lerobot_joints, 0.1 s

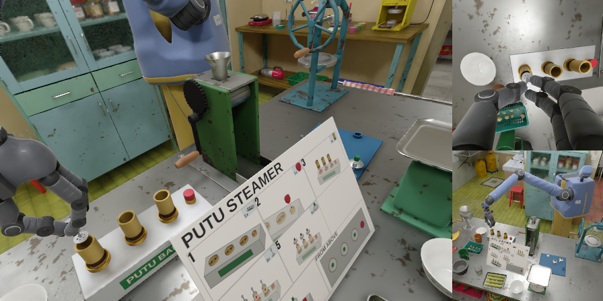R joints 29 123 -75 71 -61 44 11, 109 -1110 215, 3 8 -100, 74 67 8, 0, tips 0 -11 176, 15 13 178, -15 5 176. Torso joints 646. Base. Camera 470 -1295 529, -23 77 -59, 97 20 -11
{"j1.pos": 29.1, "j2.pos": 123.4, "j3.pos": -74.9, "j4.pos": 71.0, "j5.pos": -60.6, "j6.pos": 44.5, "j7.pos": 10.8, "grip.pos": 0, "thumb_x.pos": 0.0, "thumb_y.pos": -11.4, "thumb_z.pos": 176.0, "index_x.pos": 15.2, "index_y.pos": 13.1, "index_z.pos": 177.6, "middle_x.pos": -15.2, "middle_y.pos": 5.0, "middle_z.pos": 175.8, "t1.pos": 645.6, "forward.pos": 0.0, "left.pos": 0.0, "turn_left.pos": 0.0}

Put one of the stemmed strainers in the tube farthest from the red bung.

{"j1.pos": 29.2, "j2.pos": 123.3, "j3.pos": -75.1, "j4.pos": 71.0, "j5.pos": -60.5, "j6.pos": 44.4, "j7.pos": 10.8, "grip.pos": 0, "thumb_x.pos": 0.0, "thumb_y.pos": -6.1, "thumb_z.pos": 173.9, "index_x.pos": 15.2, "index_y.pos": 4.5, "index_z.pos": 174.1, "middle_x.pos": -15.2, "middle_y.pos": 4.9, "middle_z.pos": 175.2, "t1.pos": 645.6, "forward.pos": 0.0, "left.pos": 0.1, "turn_left.pos": 0.0}
